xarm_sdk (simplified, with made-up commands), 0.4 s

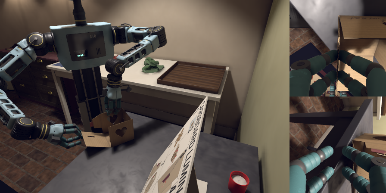R 442 -176 29, 0 82 -57, 0 57 82, 13, tips 19 -14 131, 19 15 131, -19 14 131, -19 -14 131. L 436 -6 104, 3 -21 -98, 100 1 3, 0, tips 18 6 130, 19 -5 130, -19 -6 130, -19 5 130. Base. Camera 1143 -197 567, -78 41 -47, 48 88 -3
right.set_servo_cartesian([442.4, -176.4, 29.3, 124.9, -0.2, -180.0])
right.set_gripper_position(95)
right.move_thumb(18.9, -14.2, 131.4)
right.move_index(18.6, 14.5, 131.2)
right.move_middle(-18.6, 13.9, 131.2)
right.move_ring(-18.6, -14.4, 131.5)
left.set_servo_cartesian([436.3, -6.2, 104.2, 178.3, 11.9, 90.5])
left.set_gripper_position(0)
left.move_thumb(18.4, 6.0, 129.6)
left.move_index(18.6, -5.5, 130.0)
left.move_middle(-18.6, -6.2, 130.4)
left.move_ring(-18.6, 5.2, 130.3)
base.move(0.0, 0.0, 0.0)

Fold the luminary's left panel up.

right.set_servo_cartesian([445.1, -148.7, 54.1, 140.2, 0.1, -171.8])
right.set_gripper_position(94)
right.move_thumb(18.9, -14.5, 131.4)
right.move_index(18.6, 14.8, 131.8)
right.move_middle(-18.6, 14.1, 131.3)
right.move_ring(-18.6, -14.6, 131.4)
left.set_servo_cartesian([436.3, -6.1, 98.8, 178.5, 11.7, 90.6])
left.set_gripper_position(2)
left.move_thumb(18.4, -8.6, 122.0)
left.move_index(18.6, 18.9, 114.3)
left.move_middle(-18.6, 20.1, 113.8)
left.move_ring(-18.6, -20.3, 113.4)
base.move(0.0, -0.1, 0.0)
